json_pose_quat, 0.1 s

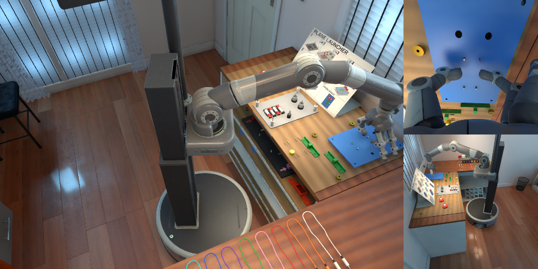R 797 49 857, 0 -1 -100, 38 -92 0, 34, tips 0 -30 158, 30 124 157, 0 27 160, -30 124 157. Base. Camera 85 -848 1955, -5 65 -76, 100 1 -5
{"arm": {"position": [0.797, 0.049, 0.857], "rotation": [0.002, 0.981, 0.196, -0.003], "gripper": 0.034, "thumb": [0.000, -0.030, 0.158], "index": [0.030, 0.124, 0.157], "middle": [0.000, 0.027, 0.160], "ring": [-0.030, 0.124, 0.157]}, "base": [0.000, 0.000, 0.000]}

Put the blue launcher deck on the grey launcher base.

{"arm": {"position": [0.796, 0.047, 0.854], "rotation": [0.003, 0.980, 0.197, 0.001], "thumb": [0.000, -0.030, 0.157], "index": [0.030, 0.124, 0.158]}}
